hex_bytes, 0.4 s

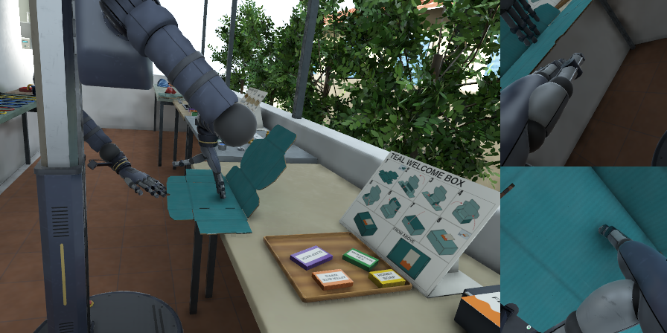R -140 377 1021, -53 81 -23, 74 58 33, 96, tips 53 -32 108, 27 143 97, 4 153 103, -18 145 97, -40 123 85. L -342 506 1115, 30 94 -14, -85 33 41, 29, tips 56 -104 74, 26 -143 97, 4 -153 102, -18 -145 97, -40 -122 86. Base. Camera 1234, 3 28 96, 99 -11 0

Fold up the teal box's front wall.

8008008008008008000006BD8068328008008008008008008008008008008008007F56657E67B58067FBB1F800800800800800800800800800800800800800800800800800800
